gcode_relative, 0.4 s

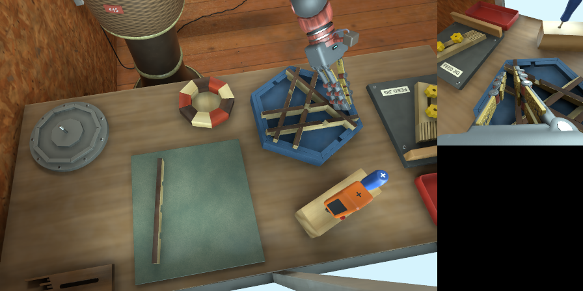R 446 729 84, 49 54 -68, 74 -67 0, 18. Camera 898 464 702, -40 -8 -91, -14 99 -2

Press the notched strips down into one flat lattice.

G91 G1 X21.7 Y-29.8 Z24.3 A-5.4 B4.3 C9.5 S22.2
